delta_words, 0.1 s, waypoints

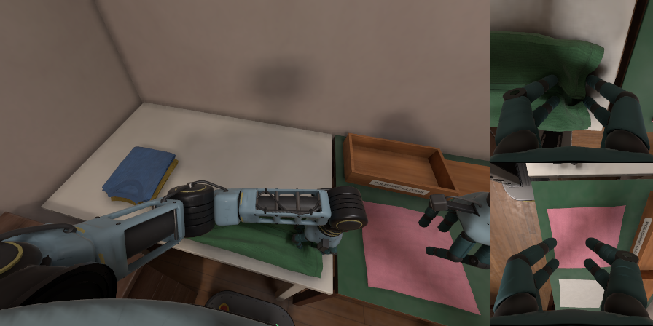R 387 404 128, 0 100 1, 27 0 96, 40, tips 19 -28 131, 19 28 131, -19 28 131, -19 -28 131. L 184 579 174, -5 100 1, 96 5 -27, 40, tips 19 29 130, 19 -27 130, -19 -27 130, -19 26 130. Base. Head 14 52. Camera 594, 0 78 62, 100 0 0

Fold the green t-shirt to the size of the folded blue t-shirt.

R left 1 away 1 tipaway 0 close 1t500500500i500500501m500500500r500500500 L left 4 down 2 away 1 tipaway 0 close 38t500484497i500521496m500521496r500479495 B500500500 E501500
